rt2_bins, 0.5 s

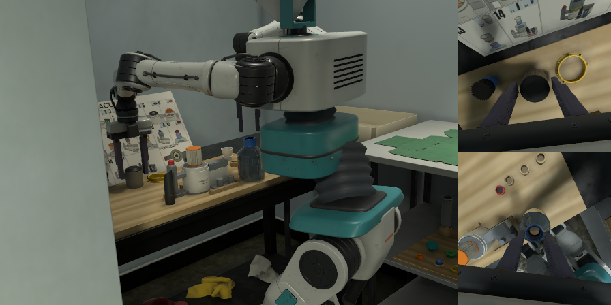R 309 -103 186, 0 0 -100, -79 -61 0, 40. L 593 137 66, 0 0 -100, -38 -93 0, 67. Base. Camera -576 1148 512, 59 -76 -25, -80 -60 -6

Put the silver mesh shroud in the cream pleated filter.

0 128 128 128 128 128 128 176 128 128 130 128 128 128 170 128 128 128
